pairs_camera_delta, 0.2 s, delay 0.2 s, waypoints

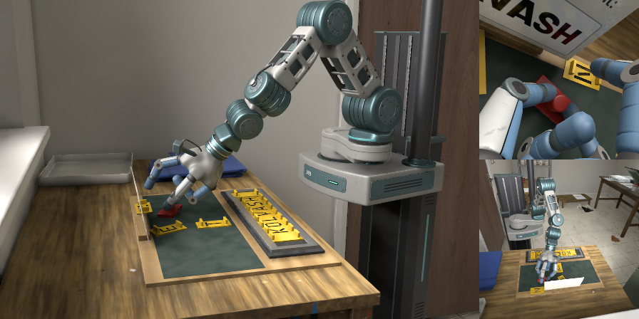R -159 98 1230, -65 71 26, 13 -23 96, 18, tips 0 -18 158, 62 0 158, 0 19 159, 24 0 98. Camera 425, 1 -97 -24

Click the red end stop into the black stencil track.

position x=+1 y=-12 z=-2 rotation rx=-0.1 ry=-0.6 rz=+0.1 grip=-16 thumb thumb_x=+0 thumb_y=+10 thumb_z=-4 index index_x=+0 index_y=+0 index_z=+0 middle middle_x=+0 middle_y=-19 middle_z=-8 ring ring_x=+0 ring_y=+0 ring_z=+1
